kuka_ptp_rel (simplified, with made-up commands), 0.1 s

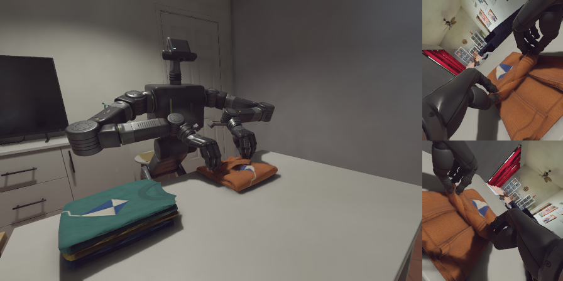R joints 74 47 -82 131 -164 70 -113, 489 -91 48, 35 4 -94, 86 37 34, 0, tips 18 46 122, 22 61 127, 2 57 125, -13 50 122, -28 52 109. L joints 77 42 -86 130 14 -75 75, 489 67 48, 35 -8 -93, -89 30 -35, 0, tips 16 -39 124, 22 -52 126, 9 -53 127, -13 -47 122, -28 -49 109. Torso joints 178. Base. Camera 1021 -463 293, -80 55 -22, 58 81 -7

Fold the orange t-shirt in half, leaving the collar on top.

R: PTP_REL {A1 -0.14, A2 0.08, A3 -0.04, A4 0.32, A5 -0.20, A6 0.21, A7 0.12}
L: PTP_REL {A1 -0.27, A2 -0.05, A3 -0.10, A4 0.47, A5 -0.39, A6 -0.46, A7 0.21}
